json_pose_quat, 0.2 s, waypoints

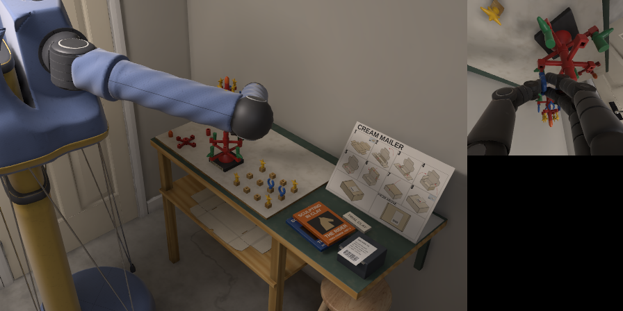R 711 -138 182, 21 59 -78, -87 47 13, 0, tips 0 -10 176, 15 8 178, -15 9 178. Base. Camera -224 -1682 1300, 42 71 -57, 86 -51 -1
{"arm": {"position": [0.711, -0.138, 0.182], "rotation": [0.249, -0.466, 0.821, 0.217], "gripper": 0.000, "thumb": [0.000, -0.010, 0.176], "index": [0.015, 0.008, 0.178], "middle": [-0.015, 0.009, 0.178]}, "base": [0.000, 0.000, 0.000]}

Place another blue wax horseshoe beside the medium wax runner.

{"arm": {"position": [0.711, -0.138, 0.177], "rotation": [0.251, -0.462, 0.824, 0.209], "thumb": [0.000, -0.001, 0.171], "index": [0.015, -0.002, 0.174], "middle": [-0.015, 0.002, 0.175]}, "base": [-0.001, 0.000, 0.000]}
